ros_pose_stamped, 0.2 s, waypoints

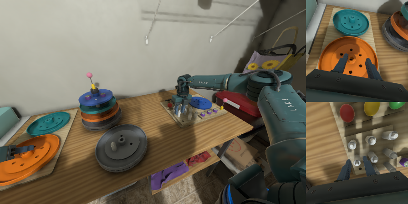R 534 -381 58, 0 0 -100, 0 -100 0, 35. L 539 375 79, 69 -14 -70, -20 -98 0, 52. Base. Camera 112 -33 463, 78 -31 -54, -37 -93 0
right_pose: {position: {x: 0.5344, y: -0.3813, z: 0.0580}, orientation: {x: -1.000, y: -0.001, z: -0.002, w: 0.002}}
right_gripper: {position: 0.0349}
left_pose: {position: {x: 0.5387, y: 0.3749, z: 0.0788}, orientation: {x: 0.919, y: -0.092, z: 0.382, w: 0.040}}
left_gripper: {position: 0.0523}
base: {forward: 0.0000, left: 0.0000, turn_left: 0.000}

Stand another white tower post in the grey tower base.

right_pose: {position: {x: 0.5344, y: -0.3814, z: 0.0578}, orientation: {x: -1.000, y: -0.001, z: -0.003, w: 0.006}}
right_gripper: {position: 0.0155}
